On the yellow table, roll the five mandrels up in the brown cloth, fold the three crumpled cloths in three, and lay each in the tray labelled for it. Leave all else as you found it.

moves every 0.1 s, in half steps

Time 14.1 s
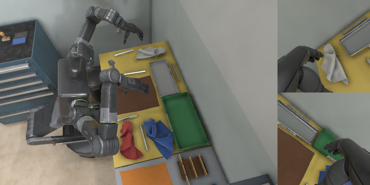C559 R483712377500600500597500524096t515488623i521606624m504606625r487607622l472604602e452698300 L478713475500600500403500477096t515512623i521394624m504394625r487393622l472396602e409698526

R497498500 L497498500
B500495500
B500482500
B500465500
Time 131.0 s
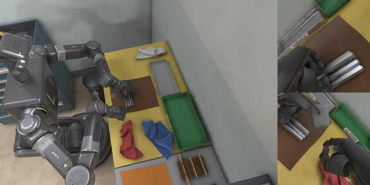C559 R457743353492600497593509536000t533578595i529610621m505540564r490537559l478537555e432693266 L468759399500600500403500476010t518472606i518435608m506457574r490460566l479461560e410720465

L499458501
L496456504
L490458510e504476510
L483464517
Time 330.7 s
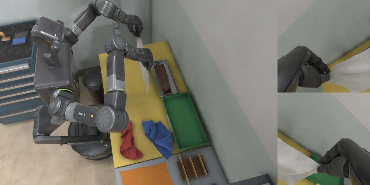C559 R499680397514599503596486523000t515540626i521553626m503549627r488547622l472549609e466658313 L487681452514599504404514477000t515460625i522448626m504449625r488453621l473452610e426670509

hold
hold
hold
hold
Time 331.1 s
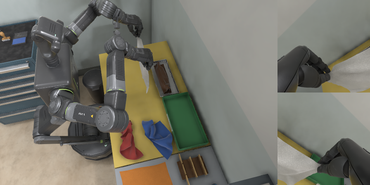C559 R499680397514599503596486523000t515540626i521553626m503549627r488547622l472549609e466658313 L487681452514599504404514477000t515460625i522448626m504449625r488453621l473452610e426670509

hold
hold
hold
hold
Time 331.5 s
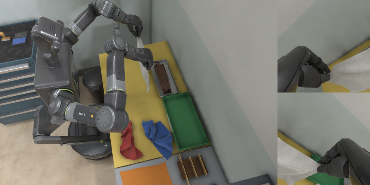C559 R499680397514599503596486523000t515540626i521553626m503549627r488547622l472549609e466658313 L487681452514599504404514477000t515460625i522448626m504449625r488453621l473452610e426670509

hold
hold
hold
hold
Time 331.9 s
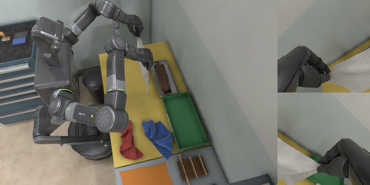C559 R499680397514599503596486523000t515540626i521553626m503549627r488547622l472549609e466658313 L487681452514599504404514477000t515460625i522448626m504449625r488453621l473452610e426670509

hold
hold
hold
hold
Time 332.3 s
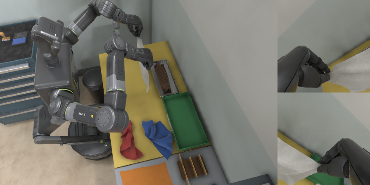C559 R499680397514599503596486523000t515540626i521553626m503549627r488547622l472549609e466658313 L487681452514599504404514477000t515460625i522448626m504449625r488453621l473452610e426670509

hold
hold
hold
hold
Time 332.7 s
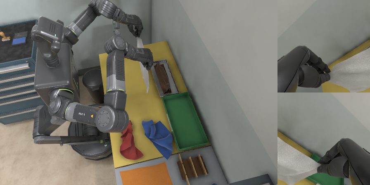C559 R499680397514599503596486523000t515540626i521553626m503549627r488547622l472549609e466658313 L487681452514599504404514477000t515460625i522448626m504449625r488453621l473452610e426670509

hold
hold
hold
hold
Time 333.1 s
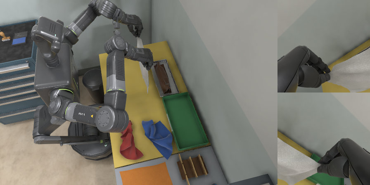C559 R499680397514599503596486523000t515540626i521553626m503549627r488547622l472549609e466658313 L487681452514599504404514477000t515460625i522448626m504449625r488453621l473452610e426670509

hold
hold
hold
hold
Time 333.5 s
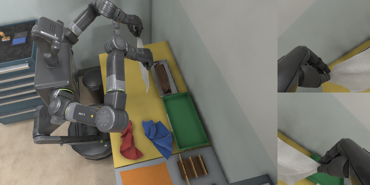C559 R499680397514599503596486523000t515540626i521553626m503549627r488547622l472549609e466658313 L487681452514599504404514477000t515460625i522448626m504449625r488453621l473452610e426670509

hold
hold
hold
hold
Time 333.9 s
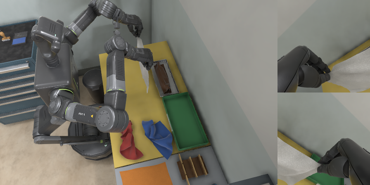C559 R499680397514599503596486523000t515540626i521553626m503549627r488547622l472549609e466658313 L487681452514599504404514477000t515460625i522448626m504449625r488453621l473452610e426670509

hold
hold
hold
hold
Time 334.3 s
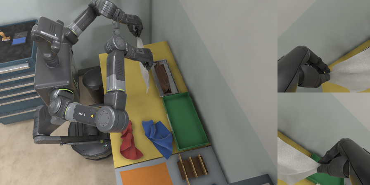C559 R499680397514599503596486523000t515540626i521553626m503549627r488547622l472549609e466658313 L487681452514599504404514477000t515460625i522448626m504449625r488453621l473452610e426670509

hold
hold
hold
hold
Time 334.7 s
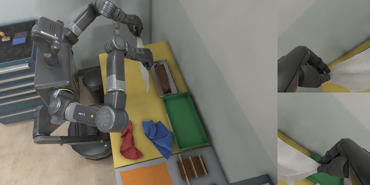C559 R499680397514599503596486523000t515540626i521553626m503549627r488547622l472549609e466658313 L487681452514599504404514477000t515460625i522448626m504449625r488453621l473452610e426670509

hold
hold
hold
hold
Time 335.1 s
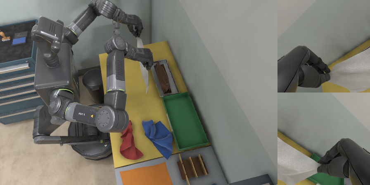C559 R499680397514599503596486523000t515540626i521553626m503549627r488547622l472549609e466658313 L487681452514599504404514477000t515460625i522448626m504449625r488453621l473452610e426670509

hold
hold
hold
hold
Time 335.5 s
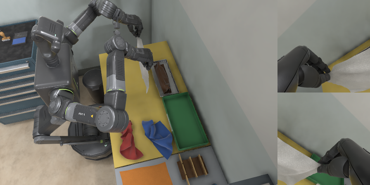C559 R499680397514599503596486523000t515540626i521553626m503549627r488547622l472549609e466658313 L487681452514599504404514477000t515460625i522448626m504449625r488453621l473452610e426670509

hold
hold
hold
hold
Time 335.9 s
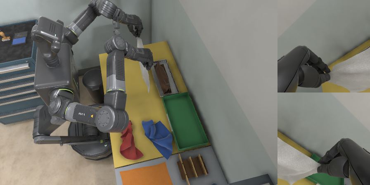C559 R499680397514599503596486523000t515540626i521553626m503549627r488547622l472549609e466658313 L487681452514599504404514477000t515460625i522448626m504449625r488453621l473452610e426670509

hold
hold
hold
hold
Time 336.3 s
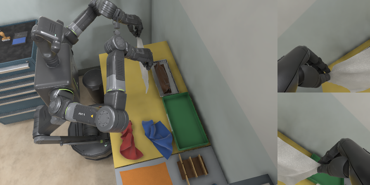C559 R499680397514599503596486523000t515540626i521553626m503549627r488547622l472549609e466658313 L487681452514599504404514477000t515460625i522448626m504449625r488453621l473452610e426670509

hold
hold
hold
hold
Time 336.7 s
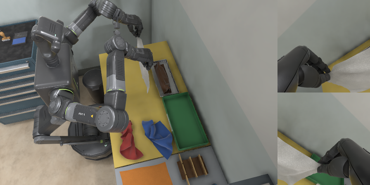C559 R499680397514599503596486523000t515540626i521553626m503549627r488547622l472549609e466658313 L487681452514599504404514477000t515460625i522448626m504449625r488453621l473452610e426670509

hold
hold
hold
hold
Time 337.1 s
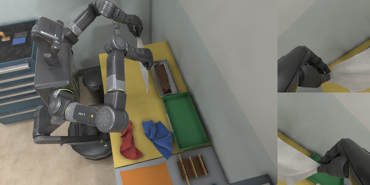C559 R499680397514599503596486523000t515540626i521553626m503549627r488547622l472549609e466658313 L487681452514599504404514477000t515460625i522448626m504449625r488453621l473452610e426670509

hold
hold
hold
hold
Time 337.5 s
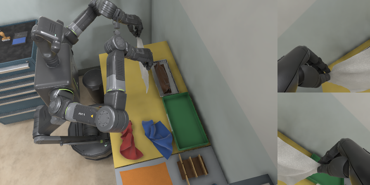C559 R499680397514599503596486523000t515540626i521553626m503549627r488547622l472549609e466658313 L487681452514599504404514477000t515460625i522448626m504449625r488453621l473452610e426670509

hold
hold
hold
hold
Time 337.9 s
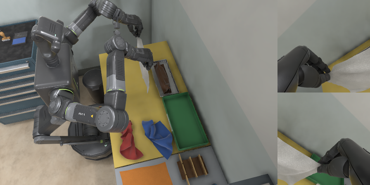C559 R499680397514599503596486523000t515540626i521553626m503549627r488547622l472549609e466658313 L487681452514599504404514477000t515460625i522448626m504449625r488453621l473452610e426670509

hold
hold
hold
B499496500
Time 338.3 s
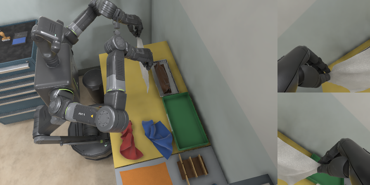C559 R499680397514599503596486523000t515540626i521553626m503549627r488547622l472549609e466658313 L487681452514599504404514477000t515460625i522448626m504449625r488453621l473452610e426670509

B497487500
B495476500
L497496489500500500500 B493466500
B490456500
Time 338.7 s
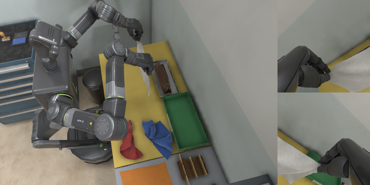C559 R499680386514599503596486523000t515540626i521553626m503549627r488547622l472549609e466658304 L487681441514599504404514477000t515460625i522448626m504449625r488453621l473452610e426670500

B488447500
B487441500
B487436500
L500498500 B486433499
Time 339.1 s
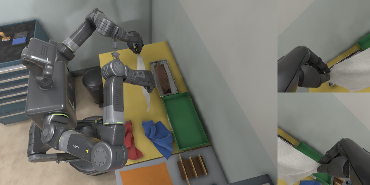C559 R499680361514599503596485523000t515540626i521553626m503549627r488547622l472549609e467658280 L488681415514599504404514477000t515460625i522448626m504449625r488453621l473452610e427670476

B485433499
R499498499 B485433500
B486435500
B487440500
